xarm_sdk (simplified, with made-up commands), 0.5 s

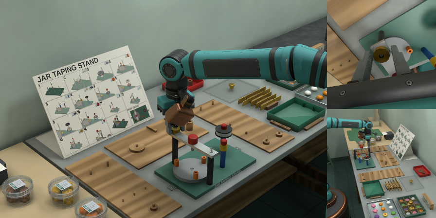R 621 60 135, 0 0 -100, -46 -89 0, 37. Base. Camera -201 1247 997, 52 -71 -48, -81 -59 0
arm.set_servo_cartesian([621.3, 59.6, 135.4, 180.0, -0.1, -27.5])
arm.set_gripper_position(284)
base.move(0.0, 0.0, 0.0)

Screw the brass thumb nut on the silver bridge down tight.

arm.set_servo_cartesian([622.0, 59.9, 135.6, 179.9, 0.0, -17.9])
arm.set_gripper_position(0)
